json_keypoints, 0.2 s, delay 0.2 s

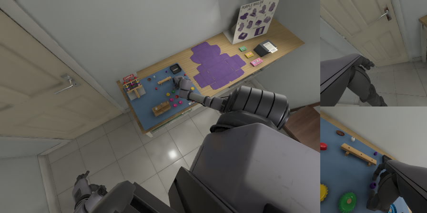R 321 -536 820, 0 0 -100, 71 -70 1, 15, tips 15 25 108, 23 67 110, 5 44 74, -11 40 66, -27 37 59. L 390 290 1015, 0 0 -100, -100 0 0, 96, tips 15 12 123, 26 -105 124, 5 -106 125, -16 -106 122, -40 -102 103. Base. Camera 187 -45 1710, 16 -27 -95, -86 -51 0
{"right": {"points": [320.9, -535.8, 939.9, 308.8, -523.9, 819.8, 333.8, -548.6, 820.0], "thumb": [15.3, 25.3, 108.5], "index": [22.7, 67.3, 109.7], "middle": [5.0, 43.7, 74.2], "ring": [-11.3, 40.0, 65.7], "little": [-27.0, 37.4, 59.4]}, "left": {"points": [390.1, 290.0, 1135.1, 332.1, 289.9, 1015.1, 448.1, 289.9, 1015.1], "thumb": [15.0, 12.0, 123.1], "index": [25.9, -105.4, 124.4], "middle": [5.0, -106.2, 125.3], "ring": [-16.1, -106.4, 121.7], "little": [-39.7, -102.0, 103.2]}, "base": [0.0, 0.0, 0.000]}

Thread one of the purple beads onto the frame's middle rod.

{"right": {"points": [320.8, -535.9, 939.9, 311.8, -527.2, 819.8, 330.5, -545.6, 820.0], "thumb": [15.3, 30.2, 108.5], "index": [21.4, 58.6, 109.7], "middle": [5.0, 43.7, 73.6], "ring": [-11.5, 40.0, 65.8], "little": [-27.3, 37.3, 59.0]}, "left": {"points": [390.1, 290.0, 1135.0, 332.1, 289.9, 1015.0, 448.1, 290.0, 1015.0]}}
